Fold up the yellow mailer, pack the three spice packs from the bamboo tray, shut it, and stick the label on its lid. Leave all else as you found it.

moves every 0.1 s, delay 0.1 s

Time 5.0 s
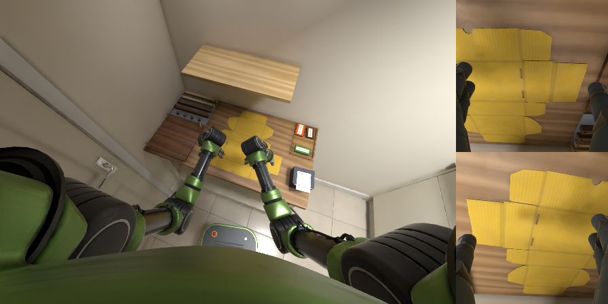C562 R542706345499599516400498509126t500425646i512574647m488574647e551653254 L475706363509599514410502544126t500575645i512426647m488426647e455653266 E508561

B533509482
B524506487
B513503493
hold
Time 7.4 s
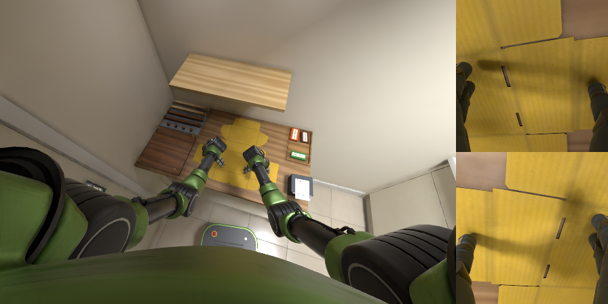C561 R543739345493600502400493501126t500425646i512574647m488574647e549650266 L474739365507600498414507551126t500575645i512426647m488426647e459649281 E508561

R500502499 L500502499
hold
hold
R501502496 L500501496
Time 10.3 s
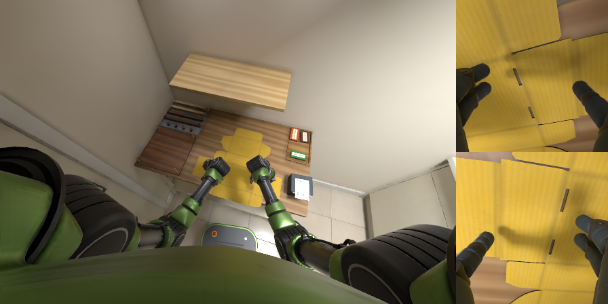C561 R549732331496600502400496505091t500448647i512556649m488556649e554654250 L478732336502600504421500562091t500554646i512447647m488447647e448655251 E508561

R509523518499503498500 L509498478507516505500t500488500i500512500m500512500
R504524506 L509498477507516504500t500488500i500512500m500512500
R501520500 L509497476507516504500t500497500i500502500m500502500
R500517498 L509498476507516504500t500487498i500510499m500510499
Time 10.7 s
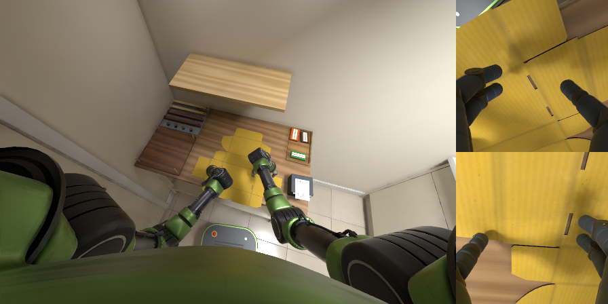C561 R553738340499600500400499510104t500439646i512560647m488560647e552651262 L481731329498599512434489575063t500540646i512460647m488460647e443655243 E508561

R500512499 L509498476507516504500t500496500i500505500m500505500
R500511499 L509499477507516504500t500488498i500510499m500510499
Rm500501500 L509499478507516504500t500502501i500501500m500501500
Ri500501501 L510498479506516504500
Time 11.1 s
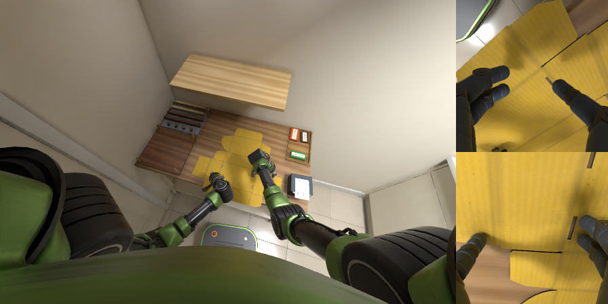C561 R553741342499600501400499509105t500438645i512560646m488560646e552651266 L484730323495598521450479584047t500532645i512468646m488468646e436654240 E508561

Rt500501501 L509499479506516504500
L508499480506515504500
L508500481506514504500
Rm500502501 L507500483505514504500
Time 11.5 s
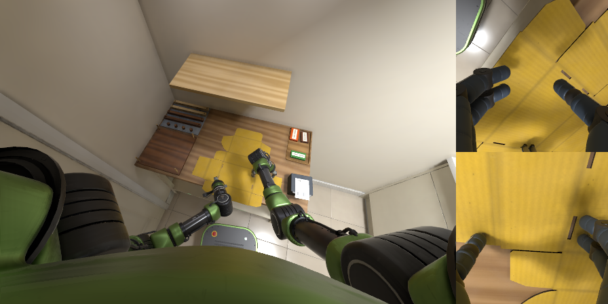C561 R553741341499600500400499509105t500438645i512560646m488560646e552651266 L488730315495595530468470590049t500534646i512468646m488468646e429652238 E508561

Ri500502501 L507502485505513503500
L505504486505513503500
L505508488505512503500
L504511490505511503500
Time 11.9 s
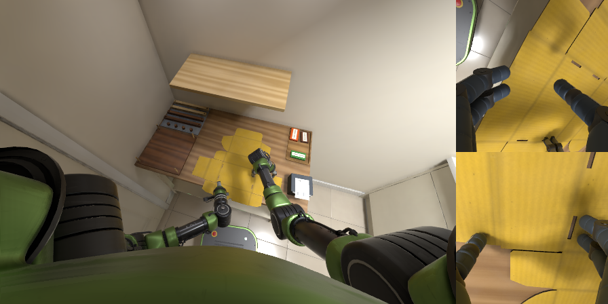C561 R553740342499600501400499509105t500438645i512560647m488560647e552651266 L490730309497593538486462592049t500534646i512467646m488467646e422651240 E508561

Rm500502500 L503513493505509502500
Ri500502500 L502515496504506501500
L502516499504503501500
L502515501
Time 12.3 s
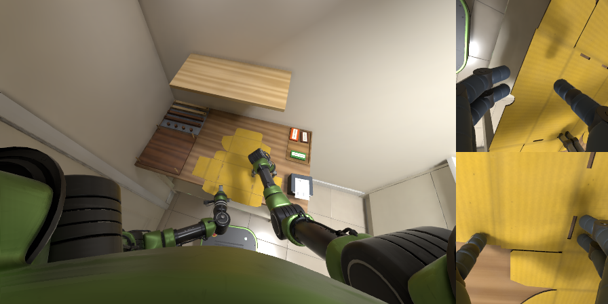C561 R554740342499600501400499509105t500438645i512560647m488560647e552651266 L491735307498590543496457590049t500534646i512467646m488467646e422651242 E508561

L502512502502500500500
hold
Ri500503500m500503500
Rm500503499
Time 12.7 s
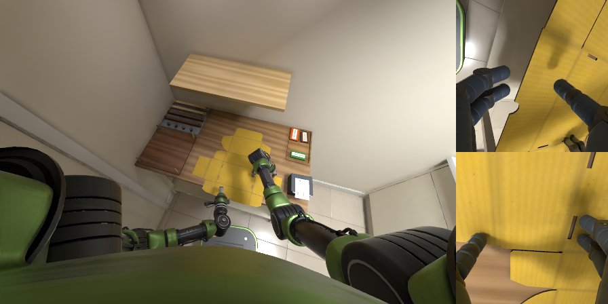C561 R554740341499600501400499509105t500438646i512560647m488560647e552651266 L491738307498589545496455589049t500534646i512467646m488467646e423652243 E508561

hold
hold
Ri500503500m500501500
Rm500499500 L500501501
Rt500501501 L500502503
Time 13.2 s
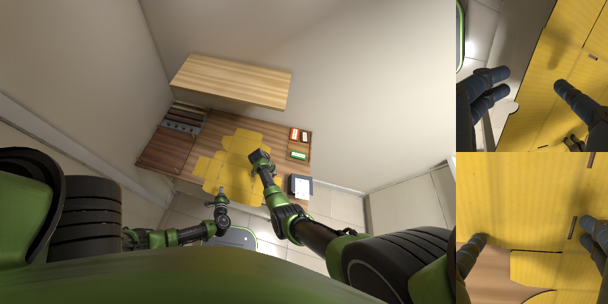C561 R554740341499600500400499509107t500438645i512560647m488563646e552651266 L491738307498589545496455589049t500534646i512467646m488467646e423652243 E508561

Ri500503500m500498501
L501501503
Rm500499500
Rt500501500
